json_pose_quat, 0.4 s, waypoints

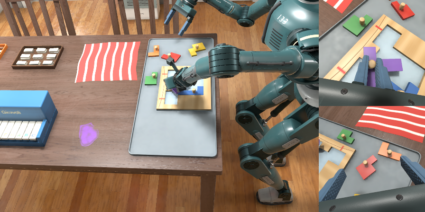R 528 -271 147, 54 43 -72, 62 -79 -1, 110. L 515 35 73, 32 -61 -73, -89 -45 -2, 14. Base. Camera 392 1077 1073, 12 -67 -74, -99 -9 -8
{"right": {"position": [0.528, -0.271, 0.147], "rotation": [0.124, -0.878, -0.301, -0.350], "gripper": 0.110}, "left": {"position": [0.515, 0.035, 0.073], "rotation": [0.186, 0.789, -0.492, 0.319], "gripper": 0.014}, "base": [0.000, 0.000, 0.000]}

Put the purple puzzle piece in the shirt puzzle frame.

{"left": {"position": [0.510, -0.001, 0.070], "rotation": [0.231, 0.709, -0.602, 0.286], "gripper": 0.000}}
